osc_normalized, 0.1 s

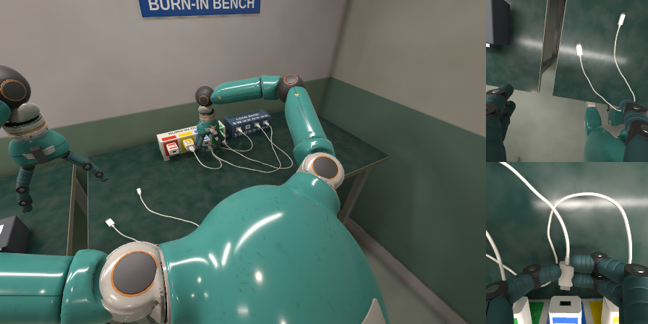R 569 -159 48, -1 0 -100, 10 100 0, 9, tips 0 -15 129, 12 11 130, -12 12 130. L 391 301 224, -1 0 -100, 0 -100 0, 126, tips 0 75 145, 12 -74 147, -12 -74 147. Base. Camera -142 193 600, 63 -47 -62, -58 -81 2

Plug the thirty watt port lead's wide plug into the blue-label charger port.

[0.025, -0.009, 0.000, -0.031, -0.001, 0.042, 1.00, 0.000, 0.000, 0.000, 0.000, 0.000, 0.000, 0.000, 0.000, 0.000, 0.000, 0.000, 0.000, 0.000, 0.000, 0.000, -1.00, 0.000, 0.000, 0.000, 0.000, 0.000, 0.000, 0.000, 0.000, 0.000, 0.000, 0.000, 0.000]
